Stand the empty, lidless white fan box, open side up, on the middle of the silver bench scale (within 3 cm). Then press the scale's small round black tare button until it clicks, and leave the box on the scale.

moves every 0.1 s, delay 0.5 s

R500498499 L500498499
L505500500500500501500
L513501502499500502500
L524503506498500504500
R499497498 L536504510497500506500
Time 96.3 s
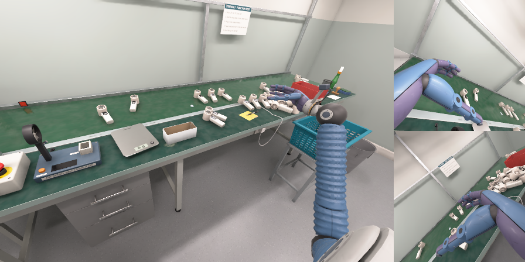C535 R589562420411509544544497590116t515473639i523611642m506611642r489611637e627654298 L340556366571517569569503428116t515527639i523389642m506389642r489389637e375642255

L544506512496500508500
L548506513495500508500e495502491
L549507514495500508500e493500491
L548509514495501509500
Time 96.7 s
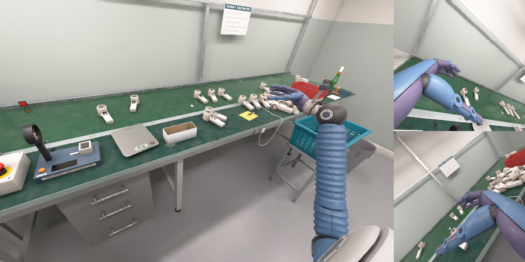C535 R589562420411509544544498590116t515473639i523611642m506611642r489611637e627654298 L346558368570521568569504428116t515527639i523389642m506389642r489388637e376643255

L550509515495501509500
L550508514496500508500
R500498499 L550508514496500508500e500497505
L550509514495500509500e491492503
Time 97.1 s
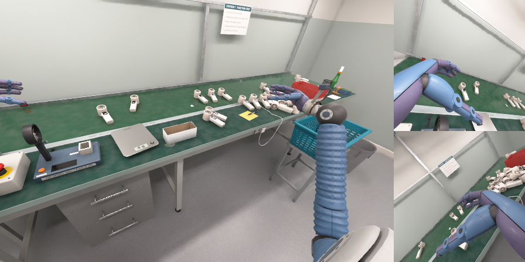C535 R589562420411509544544498590116t515473639i523611642m506611642r489611637e627654298 L366562374567534567569507428116t515527639i523389642m506389642r489388637e376645253

L548509514495501509500e499492509
L549510514495501508500e510495516
L550510515495500508500e501490514
L550511515496500508500e494486513
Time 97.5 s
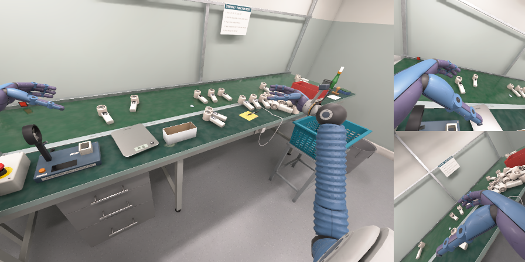C535 R589562420411509544544498590116t515473639i523611642m506611642r489611637e627654298 L388567381562547564567511427116t515527639i523389642m506389642r489388637e379645256

L548511514496501509500e498485516
L548512514495501509500e496481518
L549512514495500508500e497479520
L548514515496500507500e497477520
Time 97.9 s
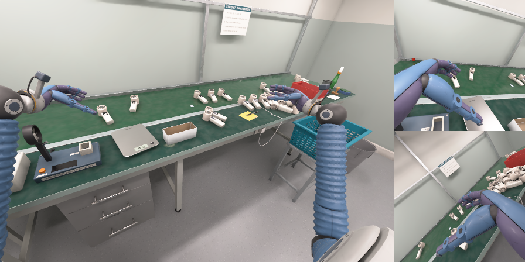C535 R589562420411509544544498590116t515473639i523611642m506611642r489611637e627654298 L409573387555559559566514426116t515527639i523389642m506389642r489388637e379641261

L548516515498500505500e495476519
L546516514499500502500e502483518
L545519514e517497517
L545520514e528507517
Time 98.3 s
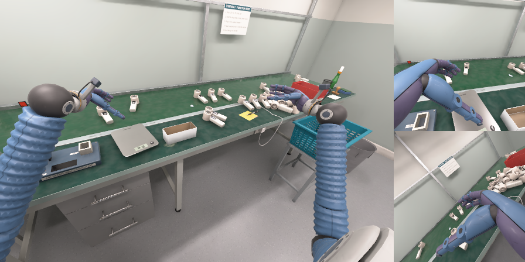C535 R589562420411509544544498590116t515473639i523611642m506611642r489611637e627654298 L430580394546570555563517424116t515527639i523389642m506389642r489388637e377633269

L543522514e531511514
L540525513e530512511
L533523511
L524521508
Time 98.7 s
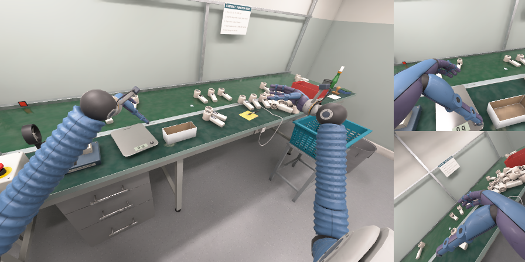C536 R589562420411509544544498590116t515473639i523611642m506611642r489611637e627654297 L451588401543573553563518424116t515527639i523389642m506389642r489388637e378626276

L515516505
L509512503
L505507501
hold
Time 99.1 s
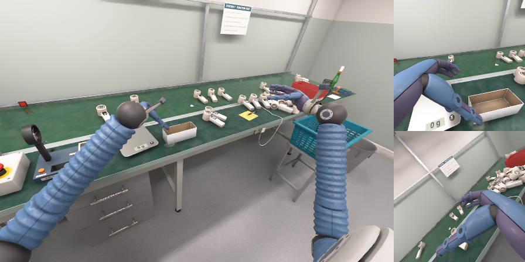C536 R588562419411509544544498590116t515473639i523611642m506611642r489611637e627654297 L468599407543573553562518424116t515527639i523389642m506389642r489388637e390631281

L500498499
hold
hold
hold
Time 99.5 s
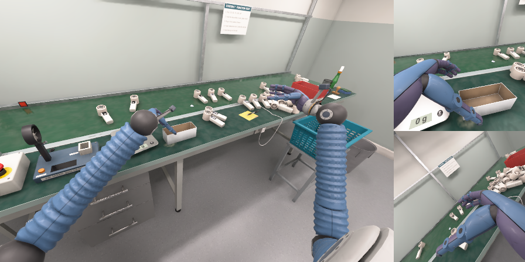C536 R588562419411509544544498590116t515473639i523611642m506611642r489611637e627654297 L473606409543573553562518424116t515527639i523389642m506389642r489388637e394634281

hold
L499496498
hold
L499497498
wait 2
L504503501t500499500i500501500m500501500r500501500
L509508504t500496501i500505500m500505500r500504500
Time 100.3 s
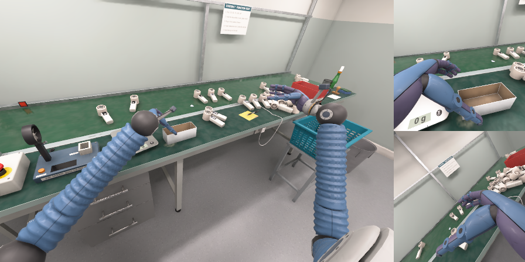C536 R588562419411509544544498590116t515473639i523611642m506611642r489611637e627654297 L473605409543573553562518424116t515527639i523389642m506389642r489388637e394634281

L515515507t500494502i500508500m500508500r500508500e511503504
L519521510500500501500t500492502i500509500m500510500r500510500
L520524511t500491501i500510500m500510500r500510500
L519522509i500510500m500510500r500510500
L514518507t500496501i500505500m500505500r500505500
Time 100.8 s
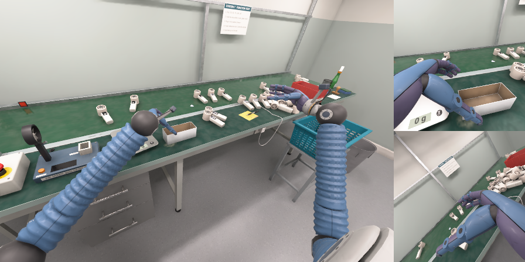C535 R588562419411509544544498590116t515473639i523611642m506611642r489611637e627654297 L474607409543573553562518424116t515526639i523390642m506390642r489389637e396635281

L511514505t499497502i500504500m500503500r500504500
L508509503t500495502i500501500e507501502
L506507502t500487503i500508500m500504500
L503502501t500500501i500501500m500501500
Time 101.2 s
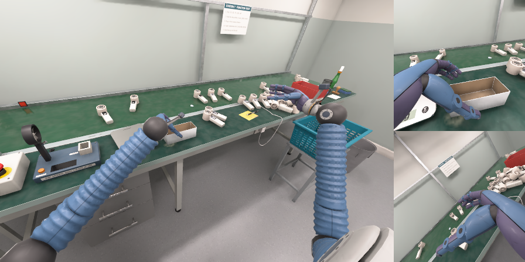C536 R588562419411509544544498590116t515473639i523611642m506611642r489611637e627654297 L482616414543573553562518424097t515515641i523403642m506403642r490402637e403637282

Lt500499500i500501500m500501500
Lt500502497i500496500m500499500
Li500498500
Lt500500498i500502500m500502500r500502500
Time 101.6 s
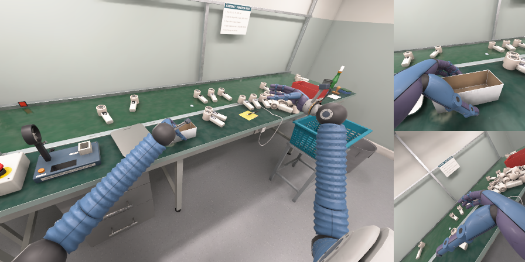C536 R588562419411509544544498590116t515473639i523611642m506611642r489611637e627654297 L486623417543573553562518424087t515510643i523408642m506407642r490407637e406638283

Lt500497500i500505500m500505500r500505500
Li500505500m500505500r500505500
L500498499t500497500i500505500m500505500r500505500
Lt500498500i500505500m500505500r500505500
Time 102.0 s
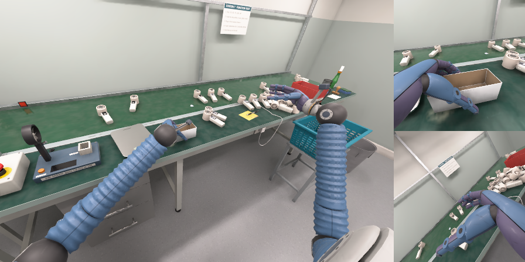C536 R588562419411509544544498590116t515473639i523611642m506611642r489611637e627654297 L487623417543573553562518424085t515509643i523409642m506409642r490407637e406638283

Lt500502499i500501500m500501500r500505500
Lt500497501i500501500r500501500
Lt500492503i500503500m500501500
L499497499t500491503
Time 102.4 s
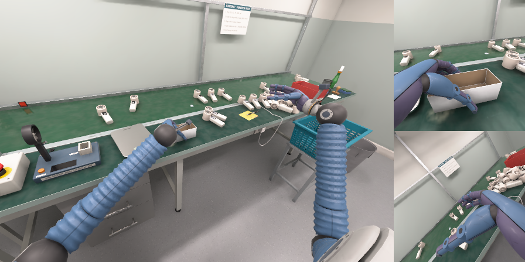C536 R588562419411509544544498590116t515473639i523611642m506611642r489611637e627654297 L487623417543573553562518424077t515506642i523414642m506414642r490413637e406638283

L499490499i500504499m500503499
L496480498t499496500i500505499
L488470497r500502500
L478465495500499500500e486486505
L465472492500497500500t501494502i499504500m500502500e478489499
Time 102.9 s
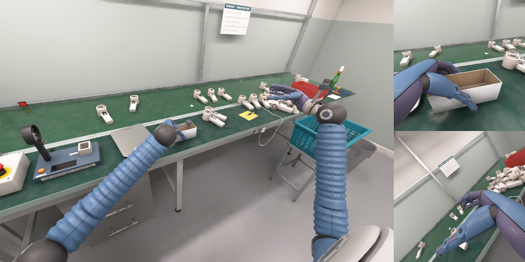C536 R588562419411509544544498590116t515473639i523611642m506611642r489611637e627654297 L487623417543573553562518424073t515503643i523415642m506415642r490414638e406638283

L454482490500496500500e474496491
L449492490500496499500e473501485
L448496490500496499500e473502482
L448498490500495500500t499496501e474502481
